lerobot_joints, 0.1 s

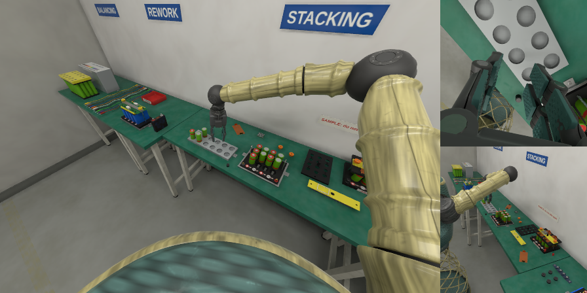R joints 112 12 64 93 -68 -70 58, 726 124 128, 0 0 -100, 24 -97 0, 39. Torso joints 592. Camera 131 13 644, 70 12 -70, 17 -99 0
{"j1.pos": 111.7, "j2.pos": 11.9, "j3.pos": 64.3, "j4.pos": 92.9, "j5.pos": -68.3, "j6.pos": -69.6, "j7.pos": 58.4, "grip.pos": 35, "t1.pos": 592.0}

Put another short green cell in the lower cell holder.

{"j1.pos": 110.2, "j2.pos": 6.9, "j3.pos": 65.3, "j4.pos": 86.5, "j5.pos": -67.5, "j6.pos": -70.4, "j7.pos": 57.6, "grip.pos": 35, "t1.pos": 592.2}
